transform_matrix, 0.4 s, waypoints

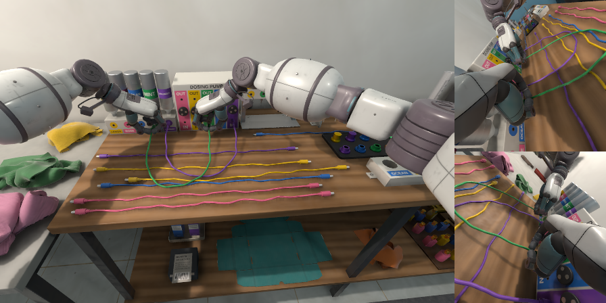R 917 7 837, 18 7 -98, 12 99 9, 0, tips 24 48 134, 27 67 136, 9 54 88. L 915 211 838, 20 -6 -98, -13 99 -9, 0, tips 24 -48 134, 27 -67 136, 9 -55 88. Base. Head -5 38. Camera 262 -7 1248, 78 -6 -62, -8 -100 0
right matrix: -0.976 0.121 0.181 0.917 0.135 0.988 0.069 0.007 -0.170 0.091 -0.981 0.837; gripper: 0.000; thumb: 0.024 0.048 0.134; index: 0.027 0.067 0.136; middle: 0.009 0.054 0.088
left matrix: -0.970 -0.133 0.205 0.915 -0.148 0.987 -0.061 0.211 -0.194 -0.089 -0.977 0.838; gripper: 0.000; thumb: 0.024 -0.048 0.134; index: 0.027 -0.067 0.136; middle: 0.009 -0.055 0.088
base: 0.000 0.000 0.000
head: -0.080 0.666

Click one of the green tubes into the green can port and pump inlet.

right matrix: -0.976 0.122 0.183 0.928 0.136 0.988 0.067 0.007 -0.172 0.090 -0.981 0.835; thumb: 0.025 0.052 0.131; index: 0.028 0.064 0.134
left matrix: -0.969 -0.134 0.206 0.926 -0.148 0.987 -0.058 0.211 -0.196 -0.087 -0.977 0.836; thumb: 0.025 -0.053 0.132; index: 0.028 -0.062 0.133
head: -0.079 0.666
